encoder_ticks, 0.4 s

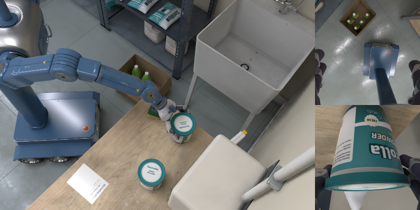R joints 127 15 65 -46 -24 -42, 789 -428 104, 60 -32 -74, 47 88 0, 98, tips 0 -59 145, 12 55 147, -12 57 146. L joints 161 0 73 0 -88 90, 547 225 321, 0 0 -100, 0 -100 0, 126, tips 0 75 145, 12 -74 147, -12 -74 147. Torso joints 666. Camera 613 -935 1223, 6 48 -88, 100 -7 3
3497,2224,2787,1526,1775,1575,98,0,-59,145,12,55,147,-12,57,146,3882,2048,2875,2048,1052,3072,126,0,75,145,12,-74,147,-12,-74,147,666

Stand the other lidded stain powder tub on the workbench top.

3514,2224,2793,1525,1763,1575,81,0,-46,148,12,44,147,-12,42,147,3885,2049,2878,2047,1052,3072,126,0,75,145,12,-74,147,-12,-74,147,666
